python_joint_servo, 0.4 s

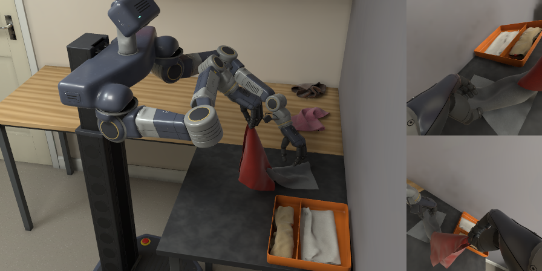R joints 7 103 -78 103 60 -102 90, 452 42 323, 14 0 -99, 99 0 14, 0, tips 14 39 125, 21 50 126, 4 50 126, -13 47 121, -28 49 110. L joints 53 79 -107 76 99 -32 -4, 577 219 63, -7 -21 -98, -92 39 -2, 31, tips 15 -24 125, 21 -70 125, 4 -70 125, -12 -70 122, -28 -72 110. Torso joints 571. Base. Camera 689 -1295 1129, -25 81 -54, 96 29 -1
right.servo_j([0.125, 1.797, -1.362, 1.794, 1.043, -1.774, 1.569])
right.gripper.move(0.000)
right.move_thumb(0.014, 0.039, 0.125)
right.move_index(0.021, 0.050, 0.126)
right.move_middle(0.004, 0.050, 0.126)
right.move_ring(-0.013, 0.047, 0.121)
right.move_little(-0.028, 0.049, 0.110)
left.servo_j([0.928, 1.376, -1.875, 1.321, 1.723, -0.564, -0.071])
left.gripper.move(0.031)
left.move_thumb(0.015, -0.024, 0.125)
left.move_index(0.021, -0.070, 0.125)
left.move_middle(0.004, -0.070, 0.125)
left.move_ring(-0.012, -0.070, 0.122)
left.move_little(-0.028, -0.072, 0.110)
torso.move(0.571)
base.move(0.000, 0.000, 0.000)

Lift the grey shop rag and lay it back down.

right.servo_j([0.125, 1.797, -1.362, 1.794, 1.043, -1.775, 1.570])
right.move_thumb(0.017, 0.062, 0.115)
right.move_index(0.020, 0.037, 0.120)
right.move_middle(0.005, 0.045, 0.123)
left.servo_j([0.856, 1.343, -1.901, 1.274, 1.657, -0.517, -0.043])
left.gripper.move(0.030)
